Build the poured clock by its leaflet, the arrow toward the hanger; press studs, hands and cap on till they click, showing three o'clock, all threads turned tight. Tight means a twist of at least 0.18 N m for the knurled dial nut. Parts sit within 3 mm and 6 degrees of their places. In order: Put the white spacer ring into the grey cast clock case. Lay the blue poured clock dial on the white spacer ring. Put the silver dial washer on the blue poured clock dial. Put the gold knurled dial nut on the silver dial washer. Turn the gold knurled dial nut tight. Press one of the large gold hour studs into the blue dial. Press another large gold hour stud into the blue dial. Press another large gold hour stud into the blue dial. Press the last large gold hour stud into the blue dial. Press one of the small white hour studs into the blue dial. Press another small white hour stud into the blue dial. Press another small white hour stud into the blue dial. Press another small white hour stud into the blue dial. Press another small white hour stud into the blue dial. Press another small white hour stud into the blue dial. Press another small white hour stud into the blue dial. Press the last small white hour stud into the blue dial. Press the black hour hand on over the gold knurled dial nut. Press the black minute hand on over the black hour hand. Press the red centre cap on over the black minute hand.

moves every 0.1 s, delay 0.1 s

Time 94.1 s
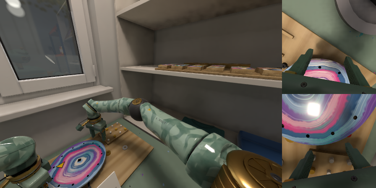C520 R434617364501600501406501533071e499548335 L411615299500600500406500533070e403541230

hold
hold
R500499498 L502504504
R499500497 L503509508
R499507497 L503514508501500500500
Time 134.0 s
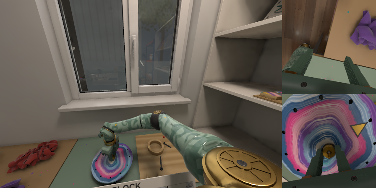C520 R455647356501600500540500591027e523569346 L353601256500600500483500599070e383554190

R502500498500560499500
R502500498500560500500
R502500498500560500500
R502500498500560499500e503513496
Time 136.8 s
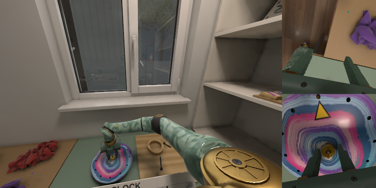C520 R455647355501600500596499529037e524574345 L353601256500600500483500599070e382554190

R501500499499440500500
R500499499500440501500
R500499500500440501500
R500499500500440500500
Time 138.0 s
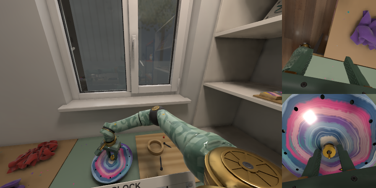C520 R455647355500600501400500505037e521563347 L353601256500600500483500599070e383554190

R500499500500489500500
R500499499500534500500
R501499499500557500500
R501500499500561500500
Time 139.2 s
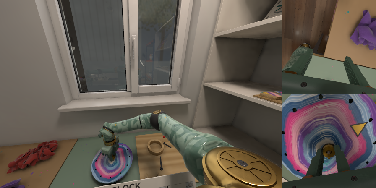C520 R455647355501600500541500591025e523569346 L353601256500600500483500599070e383554190

R501500499500560500500
R501500499501560500500
R501500499501561500500
R501500499500560500500e504513496
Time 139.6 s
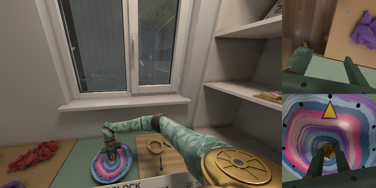C520 R455647356501600500597500526025e524573345 L353601256500600500483500599070e383554190

R501500498500560500500
R501500498500560500500
R501500498500560500500
R501500498500560500500
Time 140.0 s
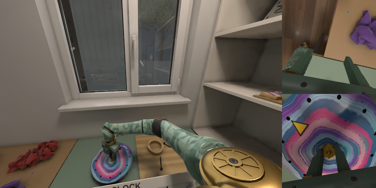C520 R455647356500600500581500441025e525578343 L353602256500600500483500599070e383554190

R501500498500561500500
R501500499500560500500
R501500499500560500500
R501500499500557500500
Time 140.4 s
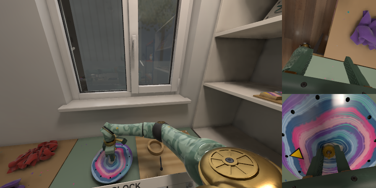C520 R455647356500600500493500400025e526583341 L353602256500600500483500599070e383554190

R501500499500536500500
hold
R501500499500502500500
hold
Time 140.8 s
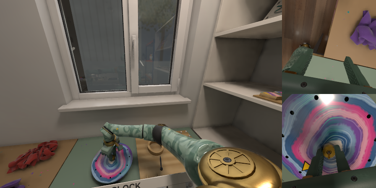C520 R455647356500600500462500407025e526585340 L353602256500600500483500599070e383554190

hold
R501500499500474500512
R501500499500449500500
R501500499500439500500
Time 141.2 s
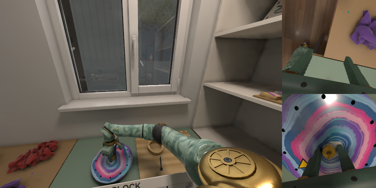C520 R455647355500600500485500401037e526584341 L353602256500600500483500599070e383554190

R500499500499440500500
R500499500499440500500
R500499500500440501500
R501499499500440501500
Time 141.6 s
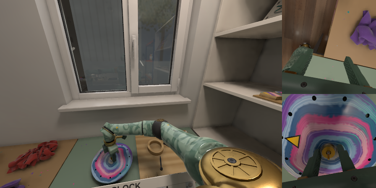C520 R455648355501600499568499427037e525579343 L353602256500600500483500599070e383554190

R501499500500440500500
R500499500500439500500
R500499500500440500500
R500499500500440500500
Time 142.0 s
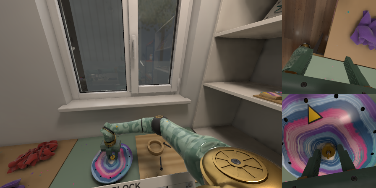C520 R455647355501600500598499518037e524574345 L353602256500600500483500599070e383554190

R500499500500440500500
R500499500499440500500
R500499500499440500500
R501499500500440500500
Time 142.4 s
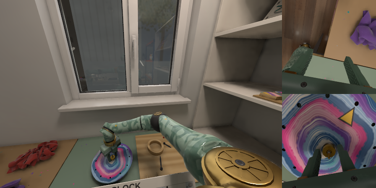C520 R455647355501600499557500582037e523571345 L353602256500600500483500599070e382554190

R501499499500440500500
R500499500500440500500
R500499500500439500500
R500499500500439500500
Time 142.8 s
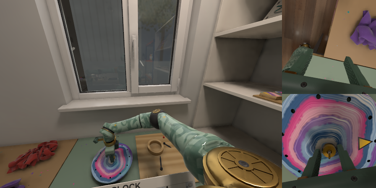C520 R455647356501600501461500592037e522567346 L353602256500600500483500599070e383554190

R501500499499440500500
R500499499499440500500
R500499500500440500500
R499499500500440500500
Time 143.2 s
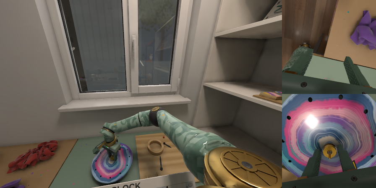C520 R455647355501600500408501538037e521564346 L353602256500600500483500599070e382554190

R500500499500448500480
R500499500500489500500
R501499500500534500500
R501499500500556500500
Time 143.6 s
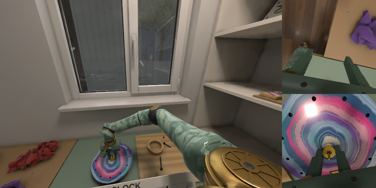C520 R455647355501600501400501509027e521563347 L353602256500600500483500599070e382554190

R501499500500560500500
R501499500500561500500
R501500500500561500500
R502500500500560500500
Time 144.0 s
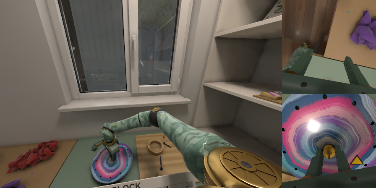C520 R455647355501600500445500583027e522566346 L353602256500600500483500599070e383554190

R502500499500560500500
R502500499500560500500
R502500499500561500500
R502500499500561500500
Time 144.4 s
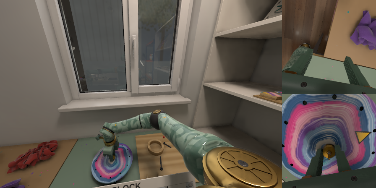C520 R455647356501600500519500598027e523568346 L353602256500600500483500599070e383554190

R502500499500560499500
R502500498500560499500
R502500498500560500500
R502500498500560500500
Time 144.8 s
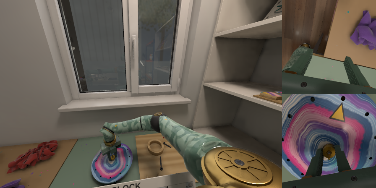C520 R455647356501600500589500546027e524572345 L353602256500600500483500599070e383554190

R502500498500560500500e503513497
R502500498499561500500
R501500498499560500500
R501500498500560500500
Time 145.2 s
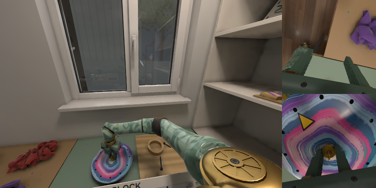C520 R455647356500600500587500450027e525577343 L353601256500600500483500599070e383554190

R501500498500560500500
R501500498500560500500
R501500498500561500500
R501500498500560500500
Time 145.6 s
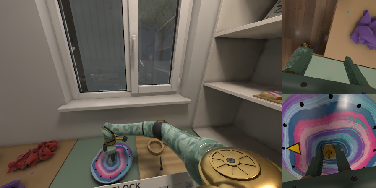C520 R455647356500600500526500404027e526581342 L353601256500600500483500599070e383554190

R501500498500556500500
R501500499500536500500
hold
R501500499
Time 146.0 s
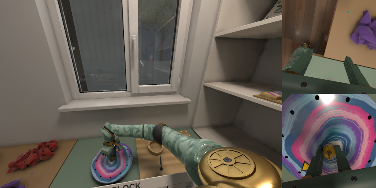C520 R455647356500600500462500407027e526585340 L353601256500600500483500599070e383554190

hold
R501500499500496500510
R501500499500475500500
R500500499500452500500
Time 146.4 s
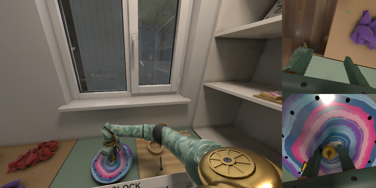C520 R455648355500600500468500405037e526585340 L353601256500600500483500599070e383554190

R500499500500442500500
R500499500499440500500
R500498500499440500500
R500499500500440500500
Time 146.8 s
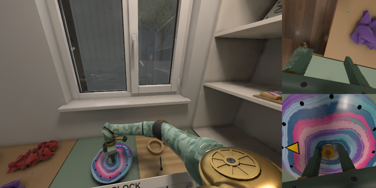C520 R455648355501600499559499420037e525579343 L353601256500600500483500599070e382554190

R500499500500440501500
R500499500499440500500
R501499500500440500500
R500499499500439500500
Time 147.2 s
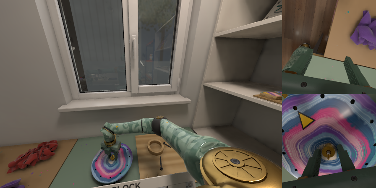C520 R455648355501600499599499484037e525576344 L353601256500600500483500599070e382554190

R500499500500439500500
R500499500499440500500
R501499500499440500500
R500499500500440501500
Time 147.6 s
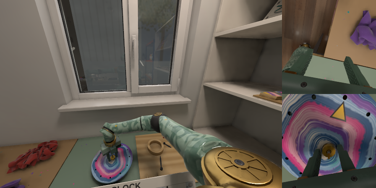C520 R455647355501600499574499567037e523572345 L353601256500600500483500599070e383554190

R500499500500440501500
R500499500500440500500
R500499500500440500500
R501500499500440500500
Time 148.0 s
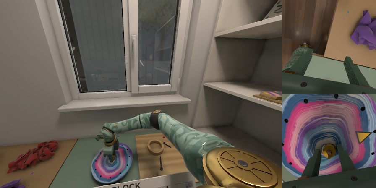C520 R455648355501600500483500598037e522567346 L353601256500600500483500599070e383554190

R500499500500440500500
R500499500500440500500
R500499500500439500500
R500500499500439500500
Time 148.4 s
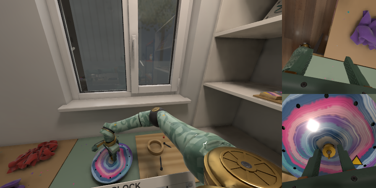C520 R455648355501600501412500548037e521564347 L353601256500600500483500599070e383554190

R500499500500440500500
R500499500500440500500
R500499499500440499500
R500499499500444499480
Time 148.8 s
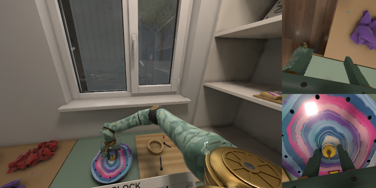C520 R455648355500600501408500462037e520562347 L353601256500600500483500599070e382554190

R500499500500464500500
hold
R500500500500498500500
hold
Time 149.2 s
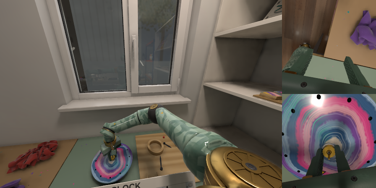C520 R455647356500600500424500435025e520561347 L353601256500600500483500599070e382554190

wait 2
R500500500500525500500
R501500500500550500500
R501500500500559500500
R501500500500559500500
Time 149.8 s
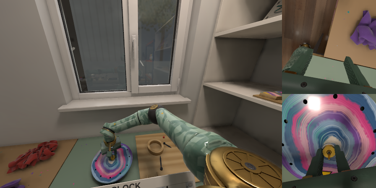C520 R455647355500600501403500476025e521562347 L353601256500600500483500599070e383554190

R501500499500560500500
R501500499500561500500
R501500499500560500500
R501500499500560500500
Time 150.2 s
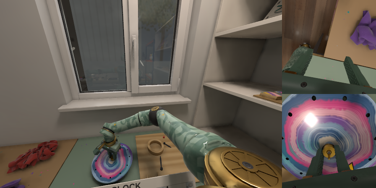C520 R455647355501600501414500551025e521564346 L353601256500600500483500599070e383554190

R501500499500560500500
R501500499500560500500
R501500499500560500500
R502500499500560500500
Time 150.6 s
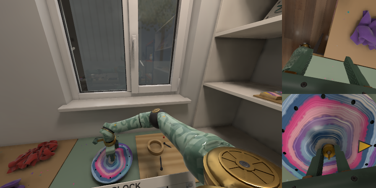C520 R455648355501600500485500599025e522567346 L353601256500600500483500599070e383554190

R502500499500560500500
R502500499500560500500
R502500499500561500500
R502500499500560500500
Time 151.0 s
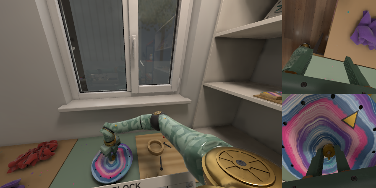C520 R455648356501600500567500574025e523570345 L353601256500600500483500599070e383554190

R502500499500560500500e504513497
R502500498500560500500
R501500498500560500500
R501500498500558500500
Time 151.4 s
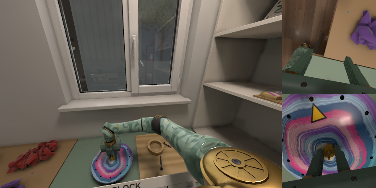C520 R455647355500600500599500484025e525576344 L353601256500600500483500599070e383554190

R501499500500480500500
hold
hold
hold
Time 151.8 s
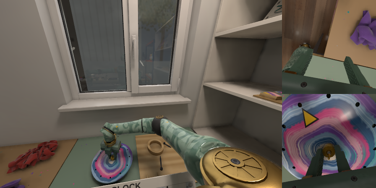C520 R455648356500600500599500489026e525575344 L353601256500600500483500599070e383554190

hold
R501499499500503500500
R501499499500507500500
hold
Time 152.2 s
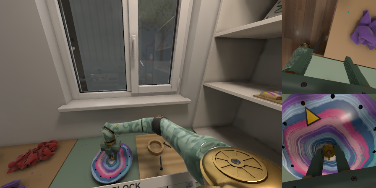C520 R455647356500600500599500488025e525575344 L353601256500600500483500599070e383554190

hold
hold
R501499500500501500514
hold
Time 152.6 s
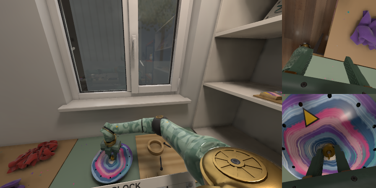C520 R455648356500600500599500484026e525576344 L353601256500600500483500599070e383554190

hold
hold
R500494499
R500484499
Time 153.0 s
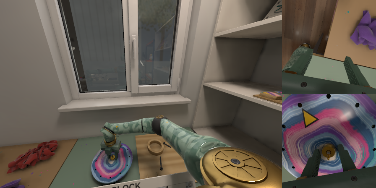C520 R455647356500600500599500483039e525575344 L353601256500600500483500599070e383554190

R503474501
R508467502
R520468505
R536475509
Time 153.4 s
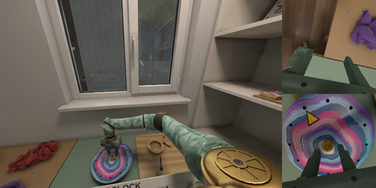C520 R457638356500600500599500483039e528571346 L353601256500600500483500599070e383554190

R548482512
R553483513
R553483513
R553483514
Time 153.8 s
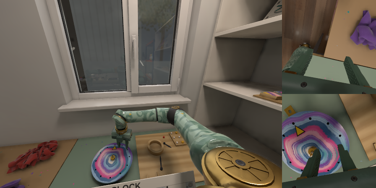C520 R477628361500600500599500483039e551563348 L353601256500600500483500599070e382554190

R551485513
R547486512
R539488510
R528491507
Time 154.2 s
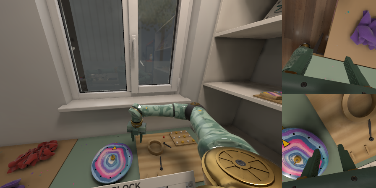C520 R496622366500600500599500483039e565558346 L353601256500600500483500599070e382554190

R517495504
hold
R502499500
hold
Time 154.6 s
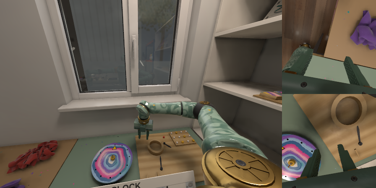C520 R504620368500600500599500483039e572556344 L353601256500600500483500599070e382554190

hold
R500502500 L500502500
R500509500e500514501 L500510500e498514501
R500519500e500526501 L500519500e496526500
R500525500e500530501 L500526500e495530500
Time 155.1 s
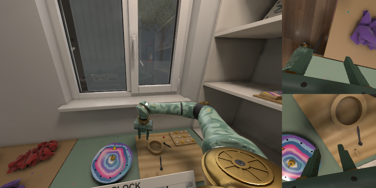C520 R504620368500600500599500483039e572557344 L353602256500600500483500599070e382555190

R500524501e500526501 L500524500e495526500
R501521499e500523501 L501521499e495524499
R501517499e501522501 L501517499e495521499
R500512500e501520501 L500511499e494517498
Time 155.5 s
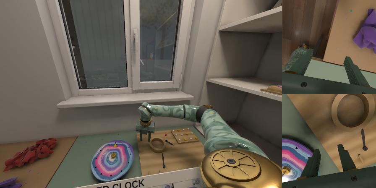C520 R507622366500600500599500483039e575560341 L356604254500600500483500599070e383558187

Re501514501 Le495510499
R500499499 L501499500
R501498499
hold
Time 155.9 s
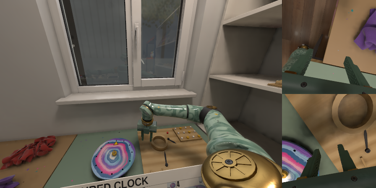C520 R509619364500600500599500483039e578560340 L358600252500600500483500599070e384557185

hold
R511496503
R523489506
R537483508
